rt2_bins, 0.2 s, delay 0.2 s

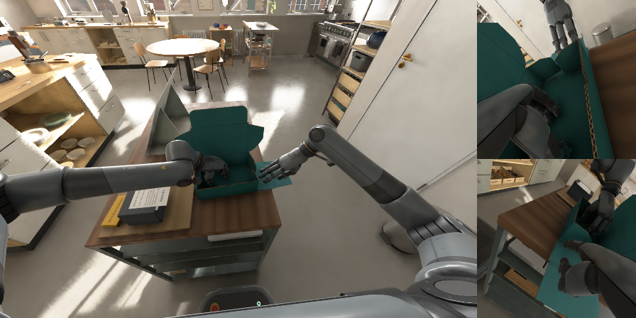R 504 -239 882, -1 -7 -100, -3 100 -7, 48, tips 28 82 94, 33 139 101, 6 154 100, -22 144 98. L 524 44 879, 0 0 -100, -54 84 0, 43, tips 17 -18 124, 26 -77 125, 6 -78 125, -15 -77 121. Base. Camera 126 -7 1410, 69 -6 -72, -9 -100 0

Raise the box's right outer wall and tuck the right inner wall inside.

0 129 103 123 142 126 117 126 128 128 128 128 129 127 128 128 128 128 128 128 128 128 128 128 128 128 149 127 128 128 128 128 128 128 129 127 128 128 128 128 128 128
